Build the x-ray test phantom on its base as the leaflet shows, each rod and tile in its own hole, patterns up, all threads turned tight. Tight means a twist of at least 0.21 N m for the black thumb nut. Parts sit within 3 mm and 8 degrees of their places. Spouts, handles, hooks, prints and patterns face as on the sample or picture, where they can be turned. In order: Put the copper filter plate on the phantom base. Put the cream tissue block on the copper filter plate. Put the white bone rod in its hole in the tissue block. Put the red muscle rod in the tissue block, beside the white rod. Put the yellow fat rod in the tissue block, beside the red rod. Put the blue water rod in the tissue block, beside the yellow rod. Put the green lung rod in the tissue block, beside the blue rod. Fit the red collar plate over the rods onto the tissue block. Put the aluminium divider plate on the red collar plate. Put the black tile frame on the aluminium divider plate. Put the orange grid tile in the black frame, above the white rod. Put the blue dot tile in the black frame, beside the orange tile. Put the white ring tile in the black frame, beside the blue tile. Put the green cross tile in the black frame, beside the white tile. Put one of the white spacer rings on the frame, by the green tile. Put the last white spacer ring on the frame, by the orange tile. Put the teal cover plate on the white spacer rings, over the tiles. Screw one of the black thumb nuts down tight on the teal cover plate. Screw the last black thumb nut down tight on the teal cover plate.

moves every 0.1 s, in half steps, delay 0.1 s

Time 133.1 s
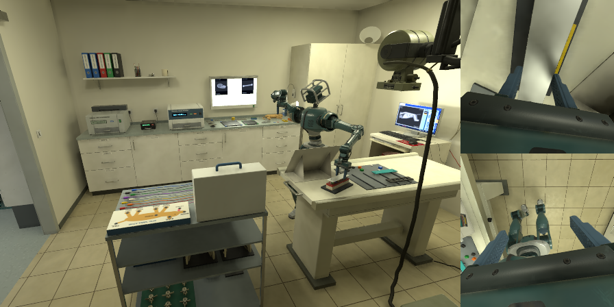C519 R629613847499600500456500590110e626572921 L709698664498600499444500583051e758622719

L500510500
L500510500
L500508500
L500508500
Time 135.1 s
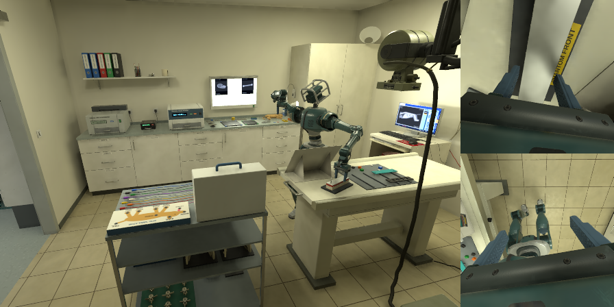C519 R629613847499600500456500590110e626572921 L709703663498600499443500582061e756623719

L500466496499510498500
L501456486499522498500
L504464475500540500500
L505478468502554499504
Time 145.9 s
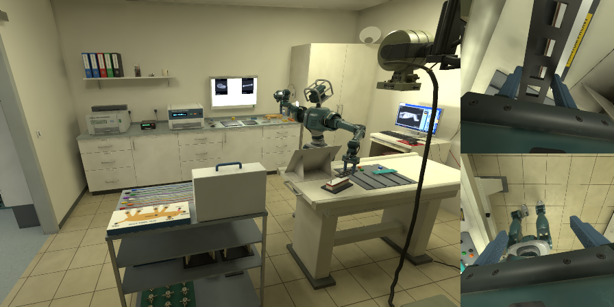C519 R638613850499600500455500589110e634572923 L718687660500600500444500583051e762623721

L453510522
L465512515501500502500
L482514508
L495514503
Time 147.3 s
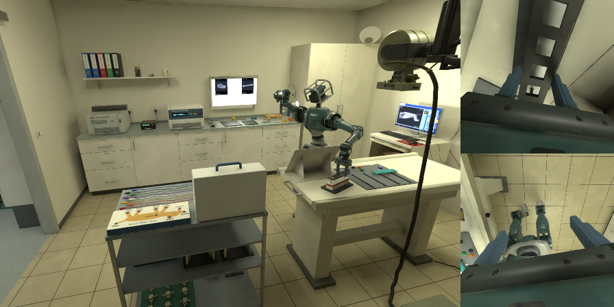C519 R638613850499600500455500589110e634572923 L709693664500600501444499583051e757624720

L500510500
L502510499
L500510500
L500510500
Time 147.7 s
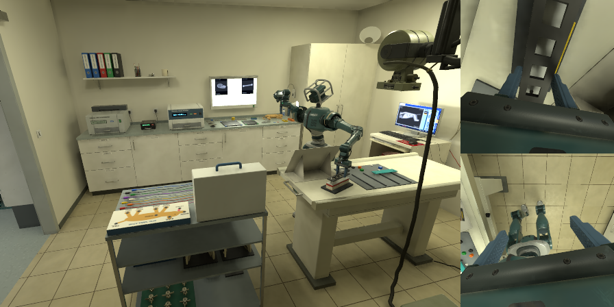C519 R638613850499600500455500589110e634572923 L709695664500600501443499582051e757625720

L500510500
L500510500
L500510500
L500510500
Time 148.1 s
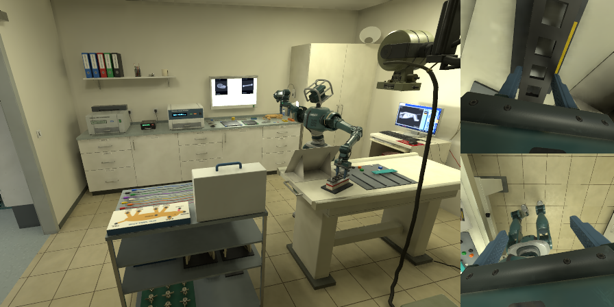C519 R638613850499600500455500589110e634572923 L709698664500600501443499582051e756626720

L500510500
L500510500
L500510500
L500510500
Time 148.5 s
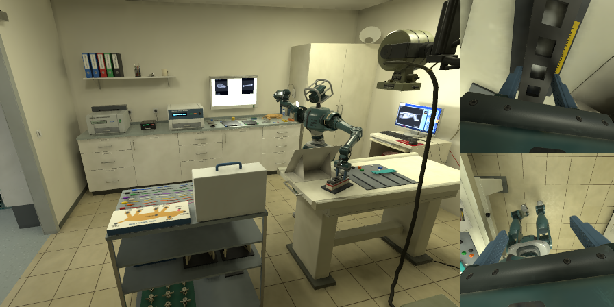C519 R638613850499600500455500589110e634572923 L709700664500600501444499583051e756626720

L500508500
L500508500
hold
hold
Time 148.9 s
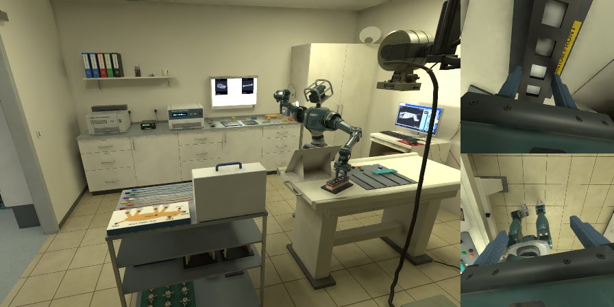C519 R638613850499600500455500589110e634572923 L709702664500600501444499583051e755627720

hold
L500502500500500500510
hold
hold
hold
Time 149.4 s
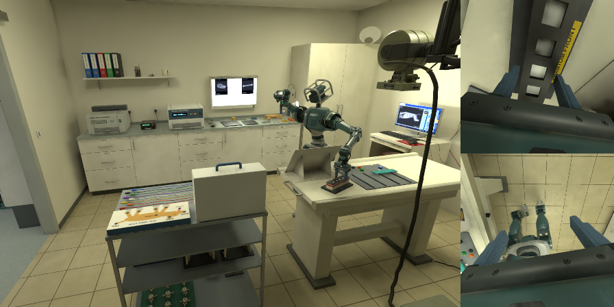C519 R638613850499600500455500589110e634572923 L709702664500600501444499583061e755627720

L501496502
L504478503
L510460506
L535458522500502500500
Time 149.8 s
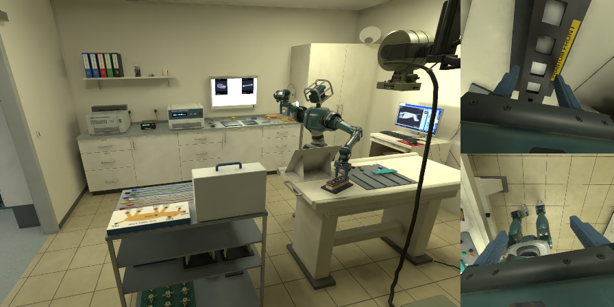C519 R638613850499600500455500589110e634572923 L710698665500600501444499583061e758625720

L563468539500504500476
L584482552500506500500
L595494560500506500500
L595500568502506499500e598474553
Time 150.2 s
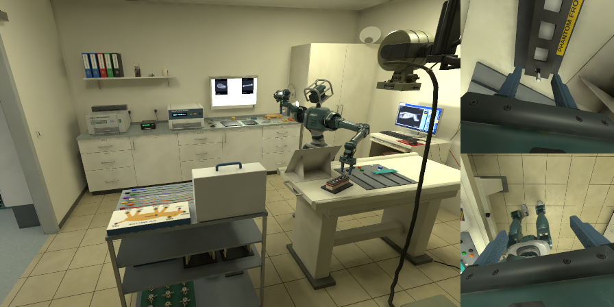C519 R638613850499600500455500589110e634572923 L727693675500600500447500585043e778619728

L588500580503508501500e595478564
L573500590501508502500e586476569
L560500600500508500500e576474572
L542500609502508499500
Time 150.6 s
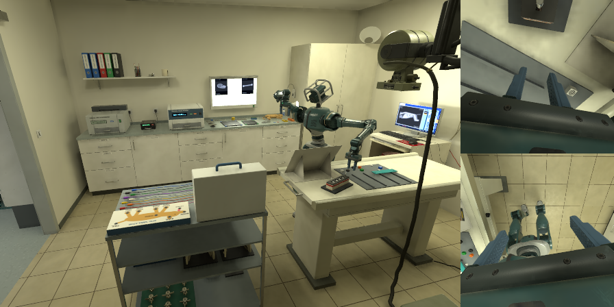C519 R638613850499600500455500589110e634572923 L744693694500600499452500588037e797614743

L526500613503508501500
L519500613503506501500
L515500606500506500500e539480563
L512500583500506500500
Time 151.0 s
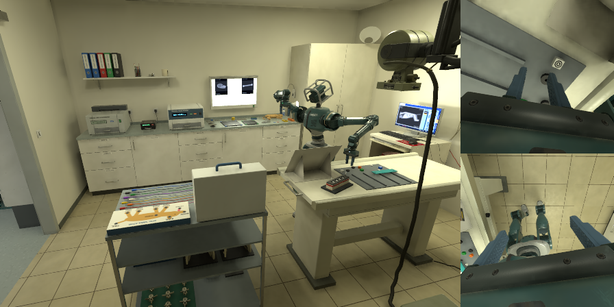C519 R638613850499600500455500589110e634572923 L749693719500600499456500590037e807608757

L506500556
L503502526
L501502506
L500500500
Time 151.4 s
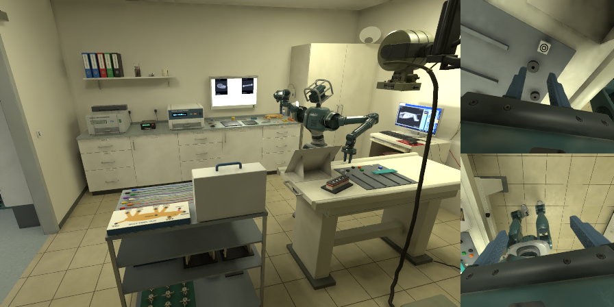C519 R638613850499600500455500589110e634572923 L750693726499600500457500591037e809607761

hold
L500500500 B500500501
B501499509
B504498523
B507498539
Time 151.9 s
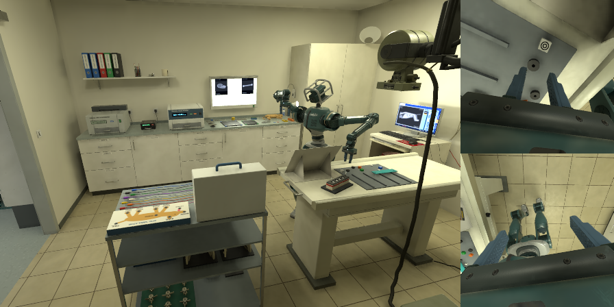C519 R637613847499600500452500588110e631572921 L753693727499600500455500589037e811607764

B509497553
B511496563
B512496567
B512496567
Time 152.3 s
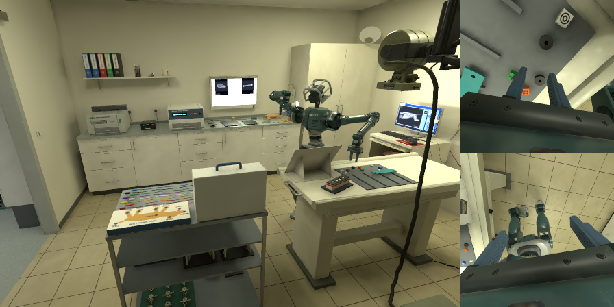C519 R635613830499600500437500577110e615572901 L771693733500600500439500579037e821607780

B511496564
B509496556
B507497543
B505498528
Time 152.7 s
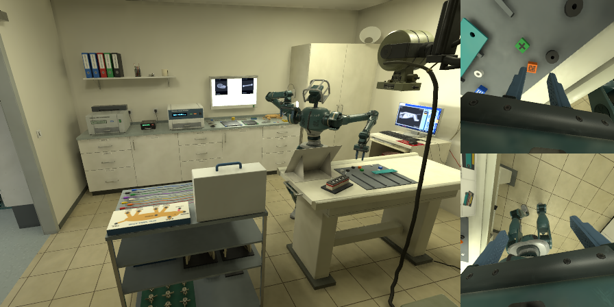C519 R636613814499600500424500565110e604572881 L786693742499600500427500568037e828607797

B502500512
hold
hold
hold
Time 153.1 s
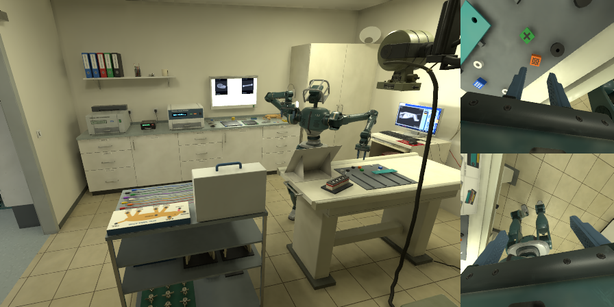C519 R636613812499600500423500564110e603572878 L788693743499600500425500566037e829607799

hold
hold
hold
L500520500
L502540499
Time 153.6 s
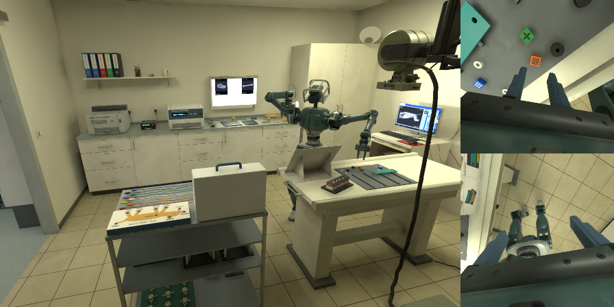C519 R636613812499600500423500564110e603572878 L788694743500600500425500566037e829607798

L502546499
L503540501
L503522501
L500506500
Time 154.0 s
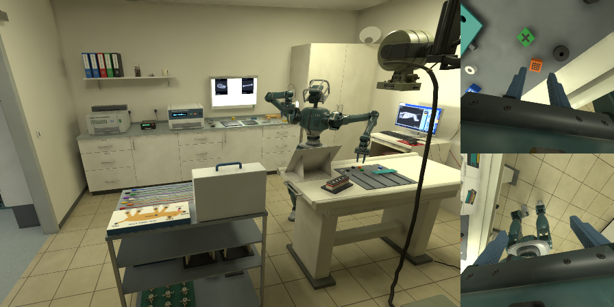C519 R636613812499600500423500564110e603572878 L789703743500600500425500566037e828608794

hold
hold
hold
L502522499
L503542498e499514478
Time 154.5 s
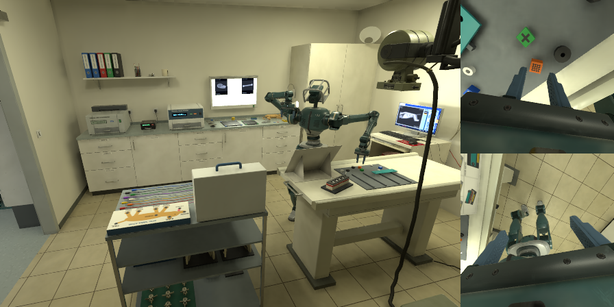C519 R636613812499600500423500564110e603572878 L789705743500600500425500566037e828608792

L503544496e498518476
L502536499500502500479e497512479
L500520500e498508488
hold
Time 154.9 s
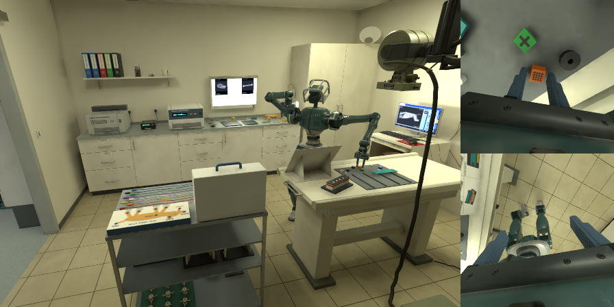C519 R636613812499600500423500564110e603572878 L789713742500600500426500567026e828611788

hold
hold
hold
L500496500500500500492
L499478498
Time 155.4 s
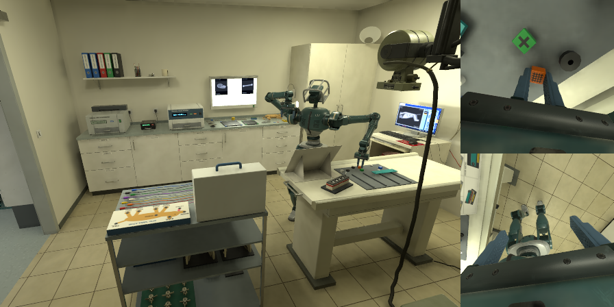C519 R636613812499600500423500564110e603572878 L789712742500600500426500567023e828611788

L493460492
L470452471500502500500
L448454447500506500500
L431462429502508499500e484526426
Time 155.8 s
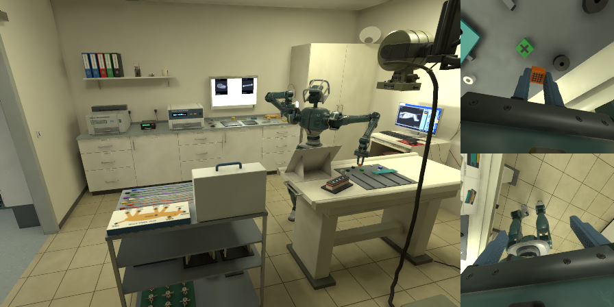C519 R636613812499600500423500564110e603572878 L783702736500600500427500569023e827611785

L423472419500506500500e473534410
L419476417500508500500e463530404
L419476419500508500500e454526404
L419476419500508500500e448524410
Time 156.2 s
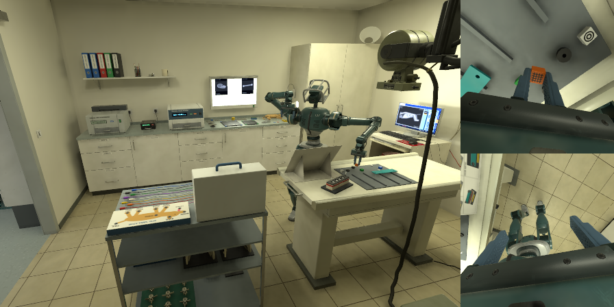C519 R636613812499600500423500564110e603572878 L765696718500600501431499573023e820618765

L418476415498508501500
L419476417498508501500
L418476418498508501500
L418476418500508500500
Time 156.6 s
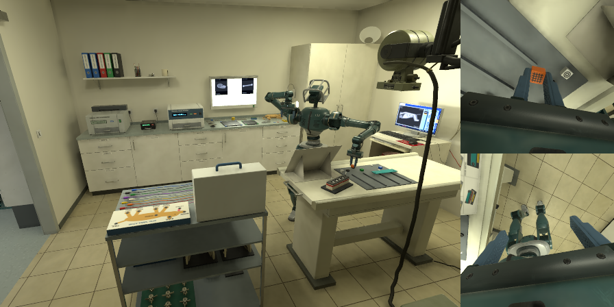C519 R636613812499600500423500564110e603572878 L747691700499600501436499577023e805622747

L419476417500508500500
L419476417497508499500e407504440
L418476418497506499500e399498446
L422476422497506499500e397496454
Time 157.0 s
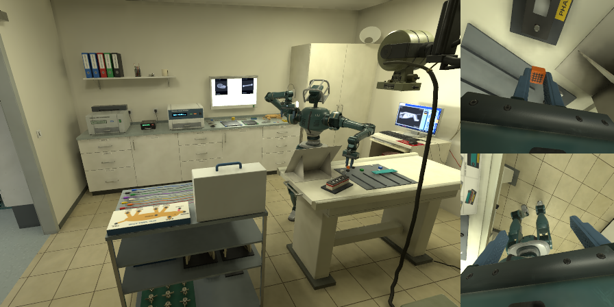C519 R636613812499600500423500564110e603572878 L729685682500600501440499580023e784623733

L430484427498508501500e398498465
L447512442
L463540459497504499500
L483552477
